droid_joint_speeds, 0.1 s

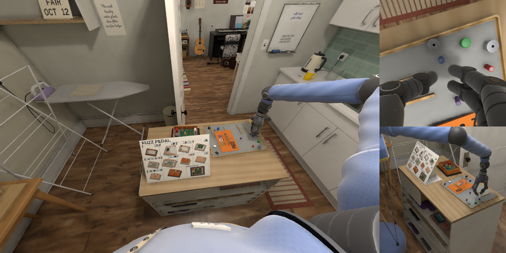R joints 93 57 -126 79 -61 8 -46, 750 -621 69, -5 -1 -100, -94 34 5, 17, tips 0 -20 177, 15 19 178, -15 19 178. Torso joints 868. Base. Camera 136 -21 864, 68 -8 -73, -13 -99 -1

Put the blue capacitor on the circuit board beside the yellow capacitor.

[-0.01, 0.01, -0.01, -0.08, -0.01, 0.05, -0.14, 0.89, 0.000, 0.000, 0.000, 0.000, 0.000, 0.000, 0.000, 0.000, 0.000, 0.000, 0.000, 0.000, 0.00]
